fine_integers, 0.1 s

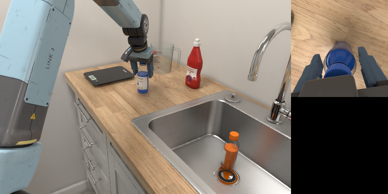R 250 741 262, 6 29 -96, 98 -20 0, 64. Camera 498 -198 659, -22 86 -47, 97 25 1
24964,74135,26194,-22752,-18520,-3370,6370

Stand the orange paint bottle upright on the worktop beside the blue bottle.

25031,74054,26171,-22752,-18519,-3368,8381
